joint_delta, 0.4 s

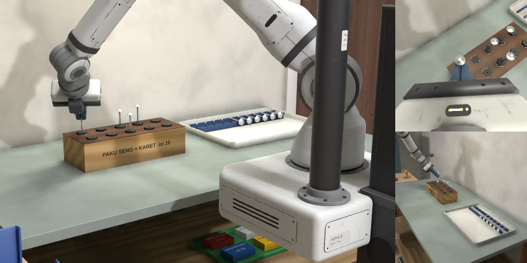R joints -38 41 99 -68 46 122, 638 258 125, 60 -38 -70, -53 -85 0, 2. Torso joints 574. Base. Camera -813 948 506, 78 -56 -26, -58 -81 0

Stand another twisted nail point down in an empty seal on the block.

R470456571493508544498 B500500500
